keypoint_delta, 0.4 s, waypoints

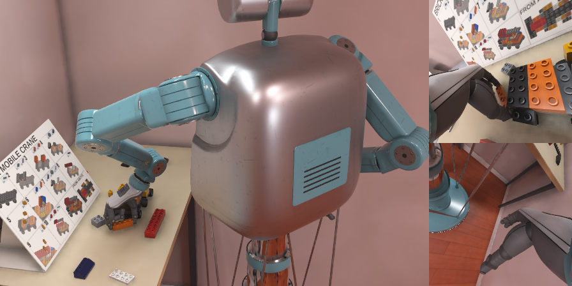R 311 994 1442, 41 91 -5, -77 38 51, 96, tips 15 -12 123, 21 106 124, 4 106 125. L -293 966 1378, -1 100 0, 91 1 42, 39, tips 15 -8 125, 15 -80 125, 7 -43 70. Base. Camera 982, 0 45 89, 100 1 0

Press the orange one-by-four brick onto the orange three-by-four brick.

R500500500t500500500i500500500 L500472501487500494514501508t501470496i503529494m500500496 B500500500
